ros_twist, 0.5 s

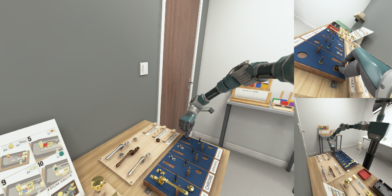R 415 -397 43, 0 36 -93, 25 90 35, 0, tips 15 38 124, 16 53 126, 6 44 65, -10 42 57, -22 41 52. Base. Camera 302 313 484, 45 -84 -30, -88 -48 1

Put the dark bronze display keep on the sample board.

twist: {linear: {x: -0.008, y: -0.005, z: -0.005}, angular: {x: -0.24, y: -0.01, z: 0.00}}
gripper: {position: 0.000}
thumb: {thumb_x: 0.000, thumb_y: 0.000, thumb_z: 0.000}
index: {index_x: 0.000, index_y: 0.000, index_z: 0.000}
middle: {middle_x: 0.000, middle_y: 0.000, middle_z: 0.000}
ring: {ring_x: 0.000, ring_y: 0.000, ring_z: 0.000}
little: {little_x: 0.000, little_y: 0.000, little_z: 0.000}
cmd_vel: {linear: {x: 0.000, y: 0.000}, angular: {z: 0.000}}
